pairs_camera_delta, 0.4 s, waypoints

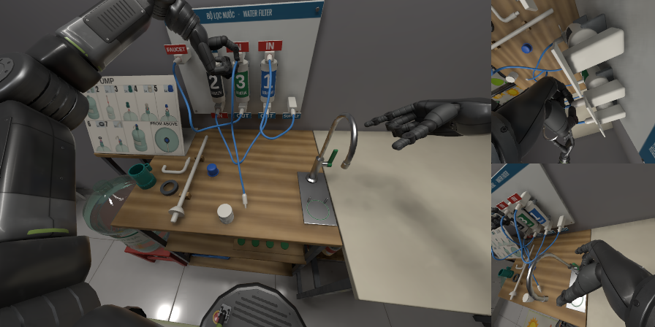R 294 -66 351, -82 39 41, 16 -53 83, 72, tips 15 -12 123, 15 106 124, 6 44 74, -10 40 66, -21 39 60. L -13 -287 464, 98 2 22, 17 -72 -68, 0, tips 15 -38 106, 19 -56 108, 6 -45 62, -10 -43 56, -22 -42 51. Base. Head 18 39. Camera 481, -6 -66 -75

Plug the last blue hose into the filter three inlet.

R: position x=+1 y=-1 z=+3 rotation rx=-0.1 ry=+0.0 rz=+0.0 grip=-1 thumb thumb_x=+0 thumb_y=+0 thumb_z=+0 index index_x=+0 index_y=+0 index_z=+0 middle middle_x=+0 middle_y=+0 middle_z=+0 ring ring_x=+0 ring_y=+0 ring_z=+0 little little_x=+0 little_y=+0 little_z=+0 | L: position x=-1 y=-1 z=+2 rotation rx=+0.4 ry=+0.3 rz=+0.4 thumb thumb_x=+3 thumb_y=+1 thumb_z=-2 index index_x=+0 index_y=-1 index_z=-3 middle middle_x=+0 middle_y=+2 middle_z=+7 ring ring_x=+0 ring_y=+1 ring_z=+4 little little_x=+1 little_y=+1 little_z=+3 | base forward=+0 left=+0 turn_left=+0.0
